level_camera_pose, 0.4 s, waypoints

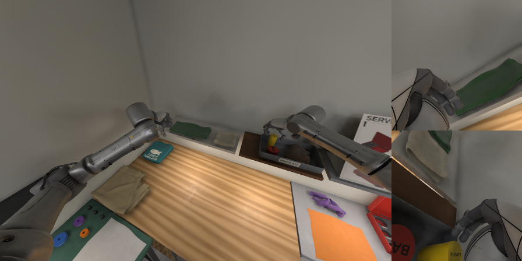R 448 455 594, 31 91 26, -65 0 76, 58, tips 13 14 134, 26 88 135, 7 88 135, -11 43 71. L -154 398 571, 5 97 25, -21 26 -94, 45, tips 14 -20 134, 25 -81 135, 6 -81 135, -11 -82 132. Base. Head 8 35. Camera 861, 0 58 82, 100 0 0
R612614398531591526435500576058t500500500i500500500m500500500r500500500 L461600393505597525479526406045t500500500i500500500m500500500r500500500 B500500500 E500500

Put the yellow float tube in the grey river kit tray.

R612605396530592525438498579058r500500499 Lm500499500 E500501
